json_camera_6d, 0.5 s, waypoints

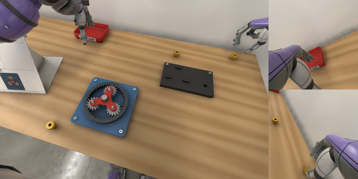R 436 -175 494, -1 51 86, -38 -80 47, 36, tips 15 22 124, 24 73 125, 6 73 125, -10 40 66. L -186 -229 488, -1 50 86, -1 86 -50, 94, tips 15 8 124, 24 -101 126, 6 -102 125, -10 -41 66. Base. Head 15 60. Camera 420, 0 -50 -86
{"right": {"position": [0.436, -0.175, 0.494], "rotation": [-0.925, 0.322, -0.203, -0.380, -0.799, 0.465], "gripper": 0.036, "thumb": [0.015, 0.022, 0.124], "index": [0.024, 0.073, 0.125], "middle": [0.006, 0.073, 0.125], "ring": [-0.010, 0.040, 0.066]}, "left": {"position": [-0.186, -0.229, 0.488], "rotation": [1.000, 0.009, 0.002, -0.007, 0.864, -0.504], "gripper": 0.094, "thumb": [0.015, 0.008, 0.124], "index": [0.024, -0.101, 0.126], "middle": [0.006, -0.102, 0.125], "ring": [-0.010, -0.041, 0.066]}, "base": [0.000, 0.000, 0.000], "head": [0.267, 1.043]}

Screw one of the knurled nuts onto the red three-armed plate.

{"right": {"position": [0.451, -0.170, 0.517], "rotation": [-0.944, 0.284, -0.167, -0.330, -0.816, 0.475], "gripper": 0.036, "thumb": [0.015, 0.021, 0.124], "index": [0.024, 0.072, 0.124], "middle": [0.006, 0.073, 0.125], "ring": [-0.010, 0.040, 0.067]}, "left": {"position": [-0.186, -0.229, 0.488], "rotation": [1.000, 0.009, 0.001, -0.007, 0.864, -0.504], "gripper": 0.095, "thumb": [0.015, 0.008, 0.124], "index": [0.024, -0.101, 0.126], "middle": [0.006, -0.101, 0.125], "ring": [-0.010, -0.041, 0.066]}, "base": [0.000, 0.000, 0.000], "head": [0.267, 1.043]}
